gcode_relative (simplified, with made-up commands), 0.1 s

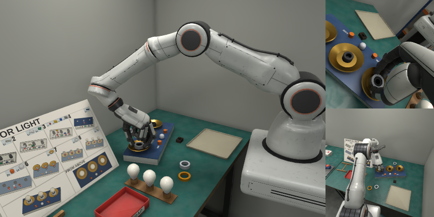R 634 -21 61, 1 -2 -100, -93 -37 0, 32, tips 22 39 177, 34 92 177, 8 93 178, -15 61 79, -31 60 72. Base. Camera 151 775 594, 39 -84 -37, -91 -41 -1

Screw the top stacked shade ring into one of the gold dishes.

G91 G1 X-1.0 Y0.5 Z-0.3 A0.2 B0.2 C-10.9 S17.5
